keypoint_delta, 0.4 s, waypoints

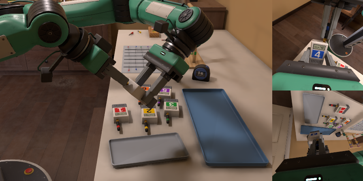R -34 272 585, 62 70 35, -48 -1 88, 9. L 13 316 596, -63 70 -34, -48 -1 88, 49. Camera 506, 0 46 89, 100 0 0

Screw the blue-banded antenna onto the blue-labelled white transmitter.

R501500499507500486490500516 L499499500507501492498501509
